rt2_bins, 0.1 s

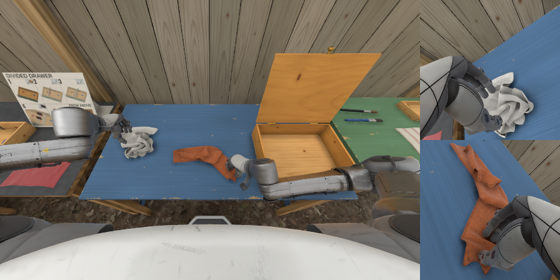R 399 -116 17, 0 0 -100, 81 58 0, 24, tips 15 30 134, 25 71 135, 7 70 135, -11 67 131. L 489 364 198, 0 0 -100, -99 -11 0, 41, tips 14 -22 134, 25 -79 135, 6 -79 135, -11 -80 131. Base. Head 0 55. Camera 125 1 685, 57 0 -82, 0 -100 0

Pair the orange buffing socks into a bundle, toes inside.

0 128 128 128 128 128 128 214 128 129 128 128 127 128 128 127 128 128 127 128 128 128 128 128 128 128 153 128 128 128 128 128 128 128 128 128 128 128 128 128 128 128 128 128
